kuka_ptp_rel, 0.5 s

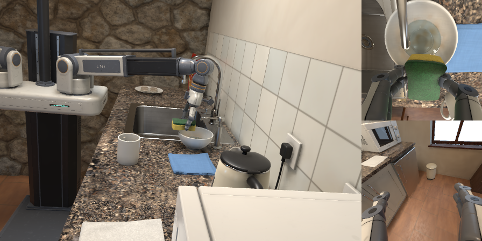R joints 14 96 4 44 -51 39, 653 -184 176, 79 36 -50, 40 -92 -3, 126, tips 0 -75 146, 12 74 147, -12 74 147. L joints 62 98 211 5 -107 118, 340 680 104, 0 -18 -98, 100 -1 1, 39, tips 0 32 145, 12 -24 147, -12 -24 147. Torso joints 656. Camera 1507 500 511, -94 13 -32, 9 99 11

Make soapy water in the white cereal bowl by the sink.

L: GRIP(29.0)
L: SET_thumb({thumb_x 0.0, thumb_y 1.7, thumb_z 0.6})
L: SET_index({index_x 0.0, index_y -2.3, index_z 1.0})
L: SET_middle({middle_x 0.0, middle_y -2.3, middle_z 1.2})
